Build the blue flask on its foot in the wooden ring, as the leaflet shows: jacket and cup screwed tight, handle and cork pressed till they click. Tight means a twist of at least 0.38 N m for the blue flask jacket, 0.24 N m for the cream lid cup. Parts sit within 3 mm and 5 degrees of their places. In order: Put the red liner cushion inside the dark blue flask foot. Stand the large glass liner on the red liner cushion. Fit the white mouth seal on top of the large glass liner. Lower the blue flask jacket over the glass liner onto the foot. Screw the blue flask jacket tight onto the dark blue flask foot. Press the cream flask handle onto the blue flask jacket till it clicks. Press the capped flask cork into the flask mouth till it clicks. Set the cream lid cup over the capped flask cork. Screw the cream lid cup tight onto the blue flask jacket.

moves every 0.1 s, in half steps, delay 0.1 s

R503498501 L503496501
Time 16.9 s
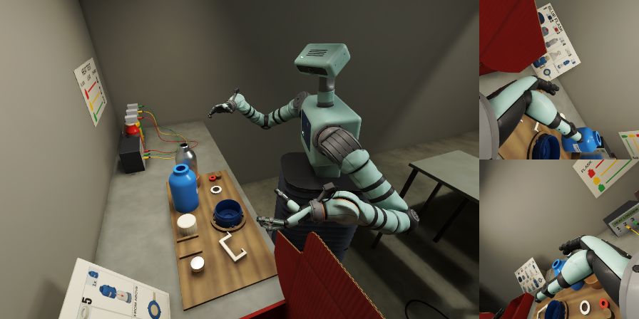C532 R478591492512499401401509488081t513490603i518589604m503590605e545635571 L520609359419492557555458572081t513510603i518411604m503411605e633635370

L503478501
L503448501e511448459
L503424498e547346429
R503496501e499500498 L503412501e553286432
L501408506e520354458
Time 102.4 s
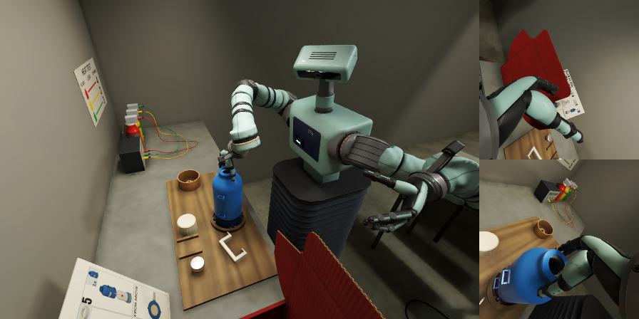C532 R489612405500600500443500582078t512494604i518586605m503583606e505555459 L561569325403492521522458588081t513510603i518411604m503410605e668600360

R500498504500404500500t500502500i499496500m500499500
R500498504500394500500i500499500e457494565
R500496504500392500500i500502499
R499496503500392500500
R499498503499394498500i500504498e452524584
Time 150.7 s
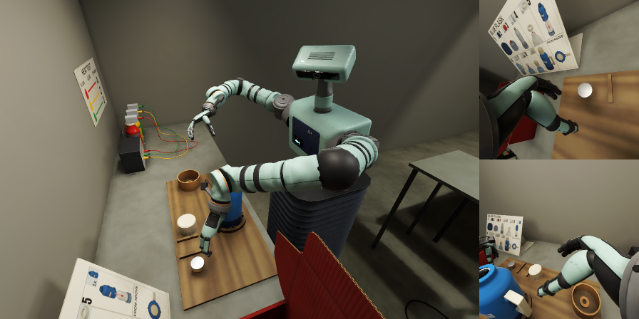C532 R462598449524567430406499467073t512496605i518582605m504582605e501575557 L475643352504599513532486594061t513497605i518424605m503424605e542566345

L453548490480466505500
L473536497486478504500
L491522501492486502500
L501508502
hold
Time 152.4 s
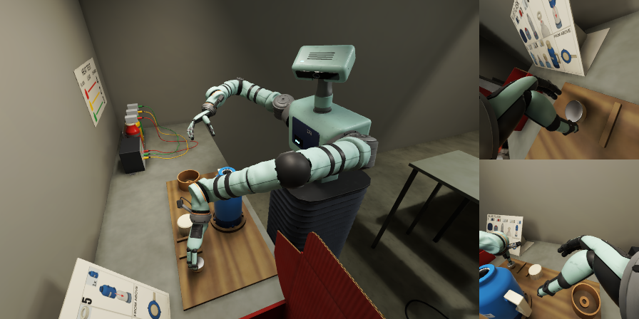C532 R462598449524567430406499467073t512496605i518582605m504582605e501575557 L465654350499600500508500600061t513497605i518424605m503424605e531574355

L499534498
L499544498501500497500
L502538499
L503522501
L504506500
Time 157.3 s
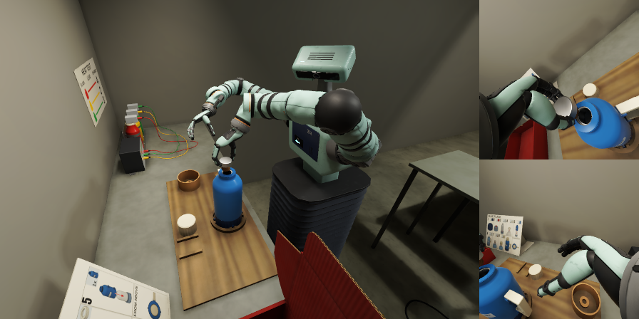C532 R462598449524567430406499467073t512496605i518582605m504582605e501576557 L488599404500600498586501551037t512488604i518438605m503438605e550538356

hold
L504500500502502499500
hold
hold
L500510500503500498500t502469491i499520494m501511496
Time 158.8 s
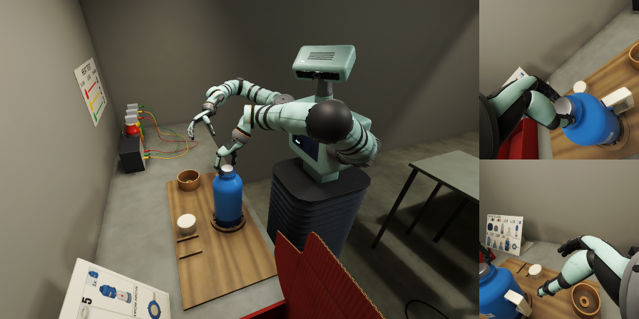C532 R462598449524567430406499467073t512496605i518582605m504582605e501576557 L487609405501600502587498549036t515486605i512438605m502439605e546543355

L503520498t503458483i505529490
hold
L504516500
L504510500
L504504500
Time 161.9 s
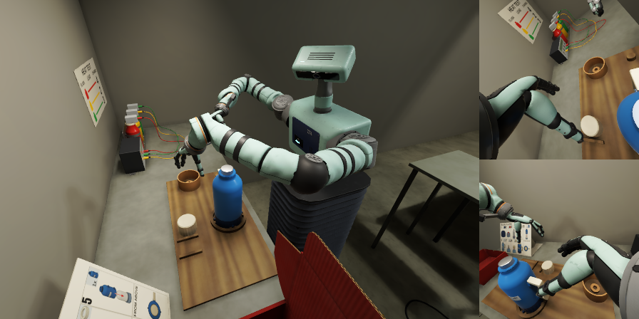C532 R476598454528556422406501467073t512496605i518582605m504582605e511573566 L457607397503600500579498438081t513510603i518412605m504410605e538572347

L471602478500540504500
L479610484500530504500
L487612489500522504500
L493604492499514503500
L500590496498510501500
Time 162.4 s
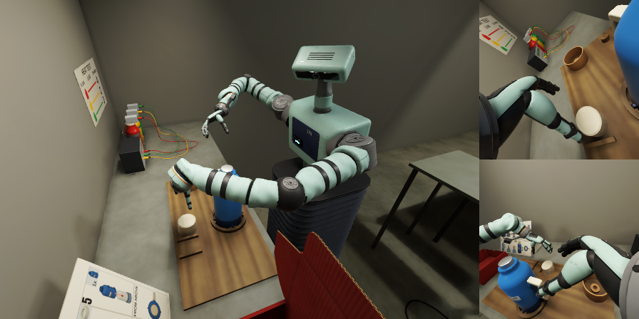C532 R476598454528556422406501467073t512496605i518582605m504582605e511573566 L449639392501600501555500417081t513510603i518412605m504410605e531596356

L501562497
L502536499501502502500e495516512
L503520501
L503512498
hold
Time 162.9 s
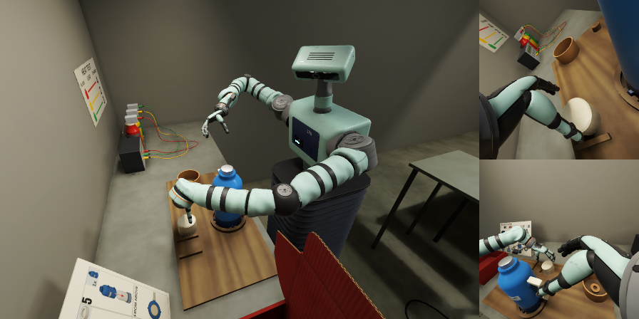C532 R476598454528556422406501467073t512496605i518582605m504582605e511573566 L449651392500600501553500415081t513510603i518412605m504410605e530602358

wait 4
R503496498
hold
R502496499
R502496499
hold
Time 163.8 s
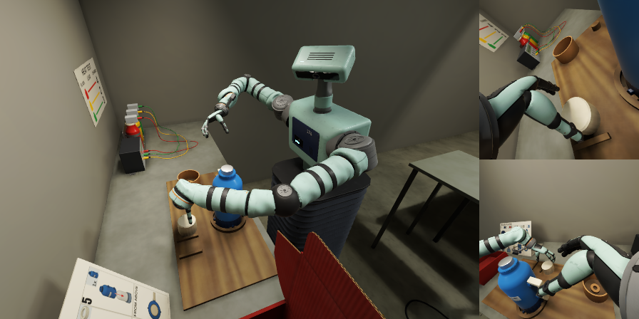C532 R476597454528556422406501467073t512496605i518582605m504582605e511573566 L449651392500600500553500415081t513510603i518412605m504410605e530602358

L504502500
L506524499
L507544496498502501500
L505544497
L503534498
L503516498
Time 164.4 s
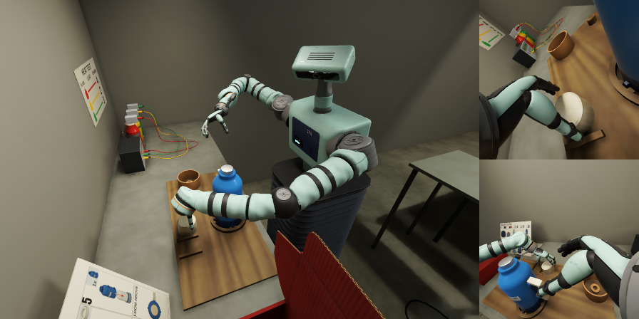C532 R476597454528556422406501467073t512496605i518582605m504582605e511573565 L449660391500600500552500414081t513510603i518412605m504410605e531607360

L503502501
hold
hold
Lt499498501i500503501m500503500
Lt499496501i500505501m500505500
Lt500495501i500504500m500505500
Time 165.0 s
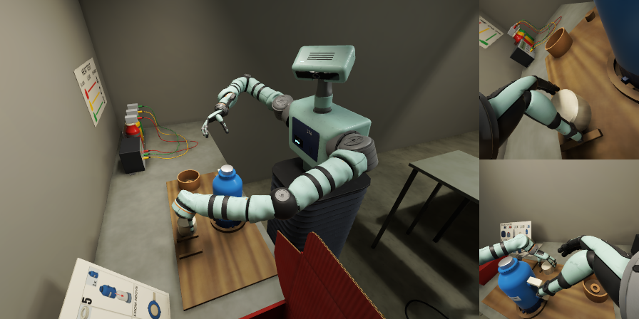C532 R476597454528556422406501467073t512496605i518582605m504582605e511573566 L449662391500600500552500414081t513510604i518414605m504412605e530608360

Lt500495501i500502500m500505500
Li500494498m500505500
Lt500502500m500505500
Lm500505500
Lm500505500
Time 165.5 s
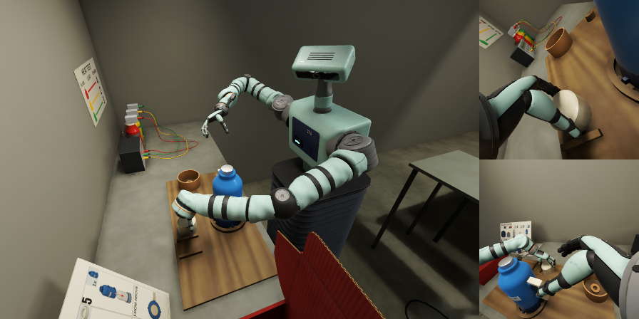C532 R476597454528556422406501467073t512496605i518582605m504582605e511573566 L449661391500600500552500414076t513507604i518417606m504420605e530608360

Lm500505500
Lm500505500
Lm500505500
Lm500505500
Lt500490503i500502501m500502500
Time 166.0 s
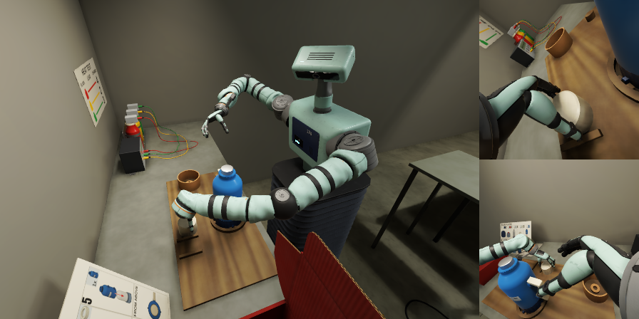C532 R476597454528556422406501467073t512496605i518582605m504582605e511573566 L449662391500600500552500414076t513509604i518416606m504426605e530608360

Lt501471503i499513502m500507499
Lt501455500i499524502m500512498
Lt501455497i499525501m500518497
L504494500i499523500m501522496
L504478500i499524500
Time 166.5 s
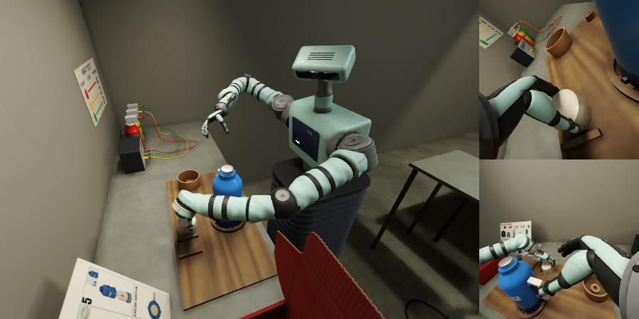C532 R476597454528556422406501467073t512496605i518582605m504582605e511573565 L449661391500600500552500414064t513499606i517423607m503423605e531607360

L503454501
L505422504
L508396509
L514386520e498438485
L517386529
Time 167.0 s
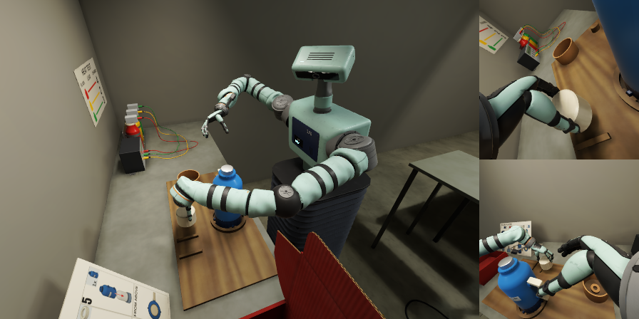C532 R476597454528556422406501467073t512496605i518582605m504582605e511573566 L450643393499600499552500415064t513500606i517423607m503424605e531596355

L521388536
L524390541
L530394543
L535396544
L546400543e508438498
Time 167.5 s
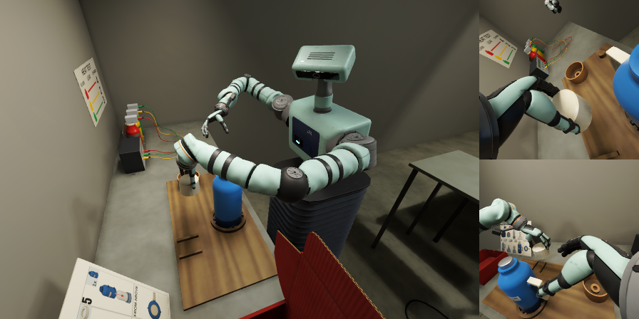C532 R476597454528556422406501467073t512496605i518582605m504582605e511573565 L456613404499600499552500415064t513500606i517423607m503424605e532580353

L557404538502498499500t500460496
L577418525
L592438507
L598466485
L593490469
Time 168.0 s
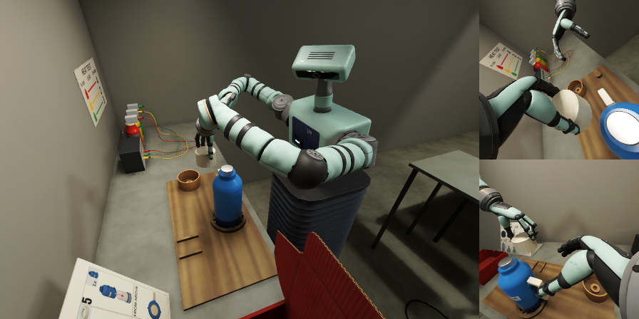C532 R476597454528556422406501467073t512496605i518582605m504582605e511573565 L475593411499600500553500415064t512500606i517423607m503424605e542568344

L572506469
L549512476
L523506489
L507502496
L502498499499500498500
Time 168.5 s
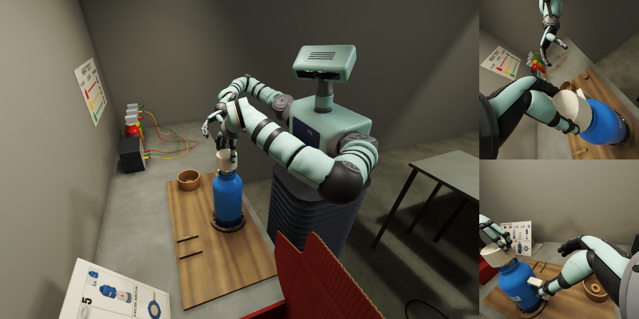C532 R476597453528556422406501467073t512496605i518582605m504582605e511573565 L489594405499600500553500415064t512500606i517423607m503424605e551569336

hold
L503500501
L503512501502502499500
L502526499503502501500
L502530499
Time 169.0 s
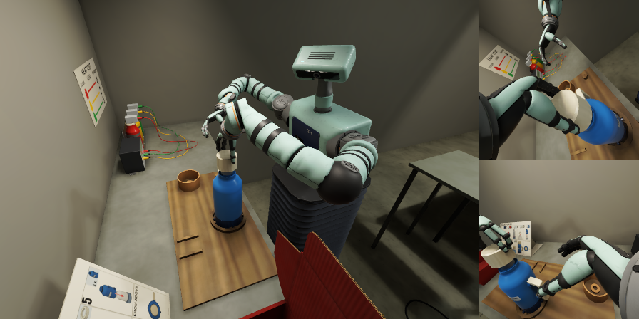C532 R476597454528556422406501467073t512496605i518582605m504582605e511573565 L489596405501600500552500415064t512500606i517423607m503424605e551569336

L502528499
L503522501
L504514500
L504506500
hold
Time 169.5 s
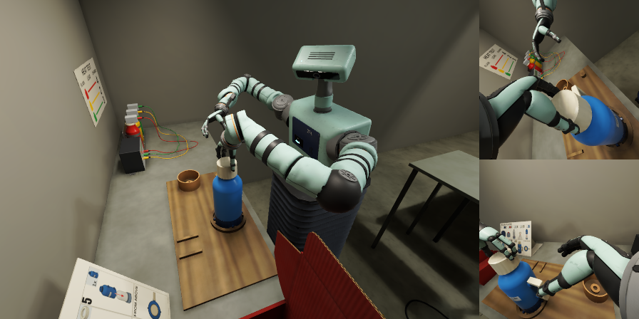C532 R476597454528556422406501467073t512496605i518582605m504582605e511573565 L489603405500600501552501415064t512500606i517423607m503424605e551574335

hold
L502498499500524500500
L502498499500552500500
L504498500500570500500
L504498500499578498500
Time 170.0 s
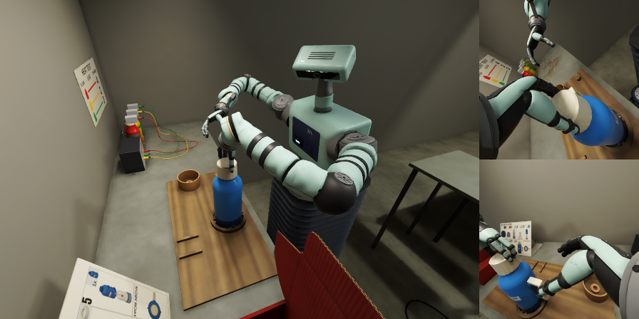C532 R476597454528556422406501467073t512496605i518582605m504582605e511573565 L489603405500600501529501404064t512500606i517423607m503424605e546578338

L502498499499566498500
L503496501500546500500
L504496500500524500500
Lt500461496
hold
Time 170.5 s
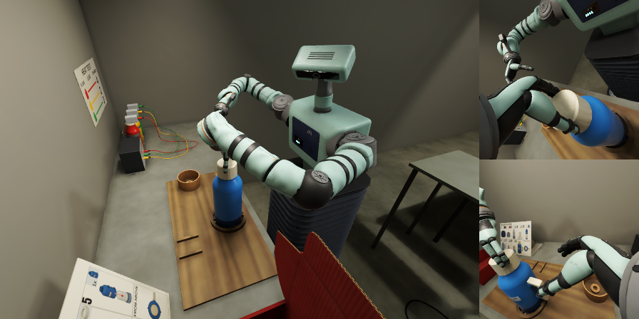C532 R476597454528556422406501467073t512496605i518582605m504582605e511573565 L489603405501600502485502401064t512500606i517424608m503424606e540579343

hold
Lt500480501i500511501m501511499
Lt501500500i500499500m500500501
Lt500501500m500499500
Lt500501500i500499500m500498500
Lt500501500i500499500m500498499
Lt500501500m500497500
Lt500503499i500496499m500491500
L503498501500496500500t500505499i500492498m500490500
L503498501498476501500i500492498
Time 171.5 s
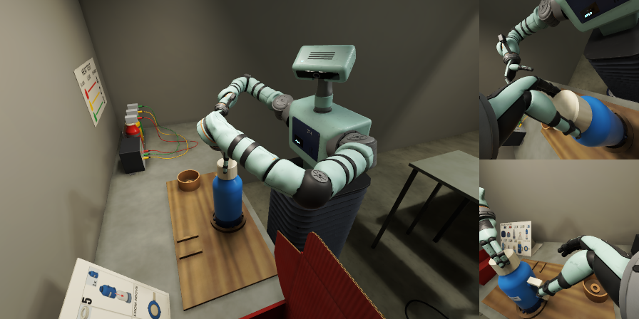C532 R476597454528556422406501467073t512496605i518582605m504582605e511573565 L489603405501600501486502401076t512506605i518419607m503416606e540579343

L504498500498450501500
L504498500498422501500i500497499e547482461
L504498500498404501500t500501500
L505496501498396501500
L504496502499392503500
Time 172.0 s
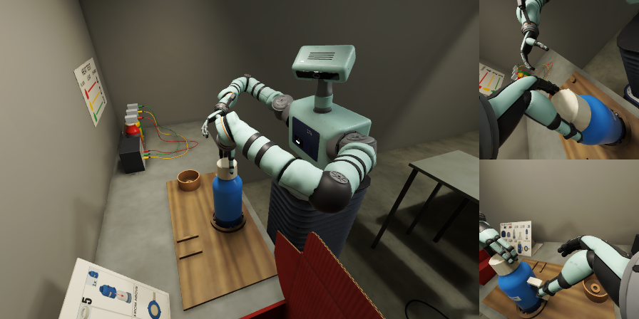C532 R476597454528556422406501467073t512496605i518582605m504582605e511573565 L489604405501600499540499408081t512510603i518411604m503411606e549575336

L501496502499392503500
L499496503501392502500
L499496503501392502500
L498496501498394501500
L497496499498398501500
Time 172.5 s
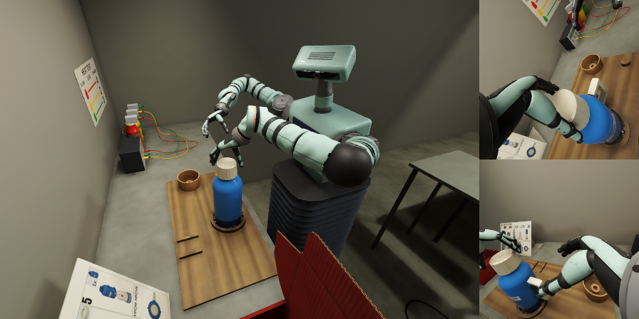C532 R476597454528556422406501467073t512496605i518582605m504582605e511573565 L489604406501600500600499496081t512510603i518411604m503411606e551553343

L499494498497408502500
L502494499497432502500
L502496499497454502500
L501498497498476501500
L502496496
